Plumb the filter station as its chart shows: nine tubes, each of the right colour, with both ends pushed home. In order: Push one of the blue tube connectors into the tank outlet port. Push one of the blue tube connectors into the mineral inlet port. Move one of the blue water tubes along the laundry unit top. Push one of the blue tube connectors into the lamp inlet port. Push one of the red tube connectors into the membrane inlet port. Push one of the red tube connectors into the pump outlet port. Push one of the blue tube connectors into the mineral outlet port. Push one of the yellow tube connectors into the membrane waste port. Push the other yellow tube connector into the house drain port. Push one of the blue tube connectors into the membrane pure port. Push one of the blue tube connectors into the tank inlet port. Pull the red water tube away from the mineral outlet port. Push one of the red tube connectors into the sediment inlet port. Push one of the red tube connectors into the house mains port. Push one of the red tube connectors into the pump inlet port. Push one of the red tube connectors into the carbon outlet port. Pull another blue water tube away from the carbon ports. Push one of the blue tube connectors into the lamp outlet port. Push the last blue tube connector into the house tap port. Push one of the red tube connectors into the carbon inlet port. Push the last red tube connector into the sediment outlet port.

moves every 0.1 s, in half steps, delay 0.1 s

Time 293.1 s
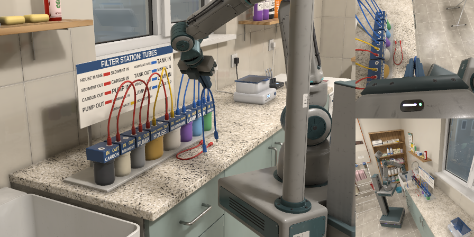C515 R524579643535576555584500446005e573496574

Re510520501
Re513524502
Re513522502
Re513526502
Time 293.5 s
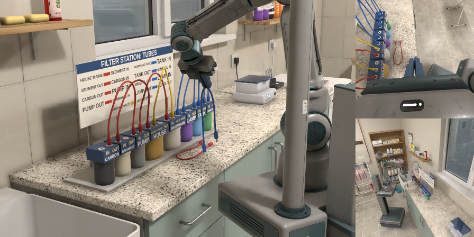C515 R524579643535576555584500447005e575500574

Re514530501
R500498500e514534501
Re514536501
Re513538502
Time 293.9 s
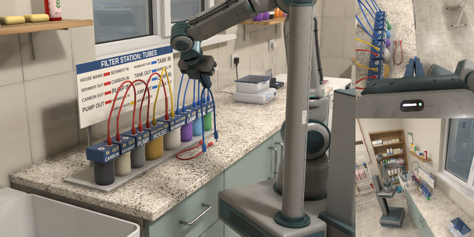C515 R524579643535576555585500447005e578506575

Re513540502
Re510542501
Re510542501
Re510542501
